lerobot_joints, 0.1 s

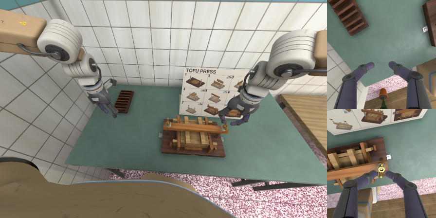R joints 117 16 -125 96 -60 22 -99, 415 -189 175, -1 0 -100, -6 -100 0, 20, tips 0 -19 146, 0 18 147. L joints 125 48 -129 123 -68 12 -126, 331 331 177, 0 0 -100, -26 -97 0, 33, tips 0 25 146, 0 -25 146. Torso joints 534. Base. Head 14 52. Camera 93 20 597, 60 15 -79, 25 -97 0
{"right_j1.pos": 116.9, "right_j2.pos": 16.2, "right_j3.pos": -125.5, "right_j4.pos": 96.0, "right_j5.pos": -59.9, "right_j6.pos": 22.2, "right_j7.pos": -98.7, "right_grip.pos": 16, "right_thumb_x.pos": 0.0, "right_thumb_y.pos": -18.7, "right_thumb_z.pos": 145.8, "right_index_x.pos": 0.0, "right_index_y.pos": 17.6, "right_index_z.pos": 146.7, "left_j1.pos": 124.6, "left_j2.pos": 47.9, "left_j3.pos": -128.9, "left_j4.pos": 122.6, "left_j5.pos": -67.8, "left_j6.pos": 11.9, "left_j7.pos": -125.6, "left_grip.pos": 26, "left_thumb_x.pos": 0.0, "left_thumb_y.pos": 25.1, "left_thumb_z.pos": 146.0, "left_index_x.pos": 0.0, "left_index_y.pos": -24.6, "left_index_z.pos": 146.4, "t1.pos": 534.0, "forward.pos": 0.0, "left.pos": 0.0, "turn_left.pos": 0.0, "pan.pos": 14.2, "tilt.pos": 51.6}

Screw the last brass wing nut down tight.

{"right_j1.pos": 116.7, "right_j2.pos": 16.0, "right_j3.pos": -125.4, "right_j4.pos": 95.9, "right_j5.pos": -60.0, "right_j6.pos": 22.1, "right_j7.pos": -99.3, "right_grip.pos": 16, "right_thumb_x.pos": 0.0, "right_thumb_y.pos": -18.3, "right_thumb_z.pos": 146.4, "right_index_x.pos": 0.0, "right_index_y.pos": 18.1, "right_index_z.pos": 146.2, "left_j1.pos": 124.6, "left_j2.pos": 47.9, "left_j3.pos": -128.9, "left_j4.pos": 122.6, "left_j5.pos": -67.8, "left_j6.pos": 11.9, "left_j7.pos": -125.6, "left_grip.pos": 26, "left_thumb_x.pos": 0.0, "left_thumb_y.pos": 25.1, "left_thumb_z.pos": 146.0, "left_index_x.pos": 0.0, "left_index_y.pos": -24.1, "left_index_z.pos": 146.4, "t1.pos": 534.0, "forward.pos": 0.0, "left.pos": 0.1, "turn_left.pos": 0.0, "pan.pos": 14.2, "tilt.pos": 51.6}
